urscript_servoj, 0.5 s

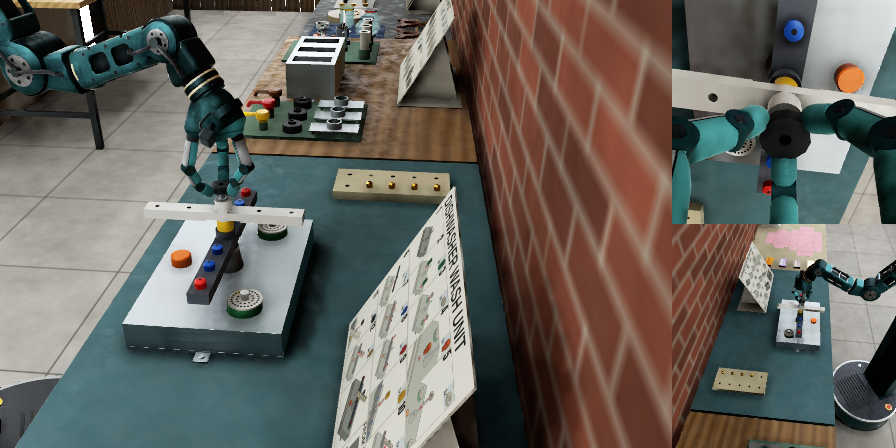R joints 38 25 86 -7 -71 -170, 468 -318 1008, 0 0 -100, -67 75 0, 26, tips 0 -20 152, 19 11 151, -20 11 152. Torso joints 840. Base. Camera 292 -1340 1504, 30 82 -49, 94 -35 0
servoj([0.6635, 0.4297, 1.5013, -0.1186, -1.2410, -2.9649])
rq_move(210)
set_thumb([0.000, -0.020, 0.152])
set_index([0.019, 0.011, 0.151])
set_middle([-0.020, 0.011, 0.152])
set_torso([0.840])
set_base([0.000, 0.000, 0.0000])

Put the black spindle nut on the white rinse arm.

servoj([0.6434, 0.4312, 1.4833, -0.2130, -1.2471, -2.8231])
rq_move(236)
set_thumb([0.000, -0.004, 0.144])
set_index([0.002, 0.002, 0.142])
set_middle([0.000, -0.003, 0.141])
set_base([0.000, 0.000, -0.0002])
